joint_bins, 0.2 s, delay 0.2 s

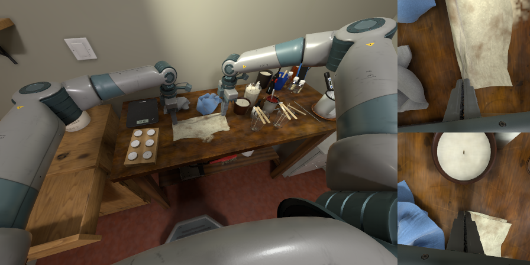R joints 107 42 -123 97 -79 68 -41, 635 -291 173, 0 0 -100, -100 0 0, 2. L joints 87 11 -92 83 88 -87 -18, 635 -20 173, 0 0 -100, -100 0 0, 3. Torso joints 709. Base. Head -14 50. Camera 131 -21 676, 61 -16 -77, -25 -97 0

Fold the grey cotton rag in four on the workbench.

128 128 128 127 128 128 128 0 128 128 128 127 128 128 127 0 128 128 128 128 128 128
